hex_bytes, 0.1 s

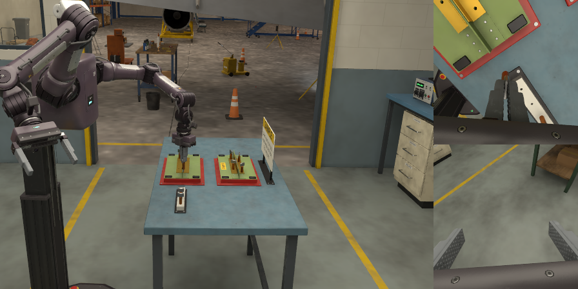R -411 409 1031, 58 60 -55, -68 -1 -73, 110. L -133 706 1903, 0 100 0, 80 0 -60, 5. Base. Camera 853, 1 31 95, 100 -3 0

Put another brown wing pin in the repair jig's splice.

8008008008008008000008777BC7ED8087E8714FF7800800800
